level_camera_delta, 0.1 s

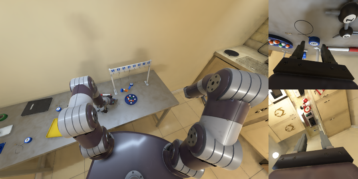R 529 441 351, 96 18 22, -23 96 18, 46. L -201 742 471, 23 76 60, -93 -1 36, 56. Base. Head 9 51. Camera 774, 0 78 63, 100 0 0

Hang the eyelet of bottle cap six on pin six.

R500500500 L492474483500500500500 B500500500 E499500
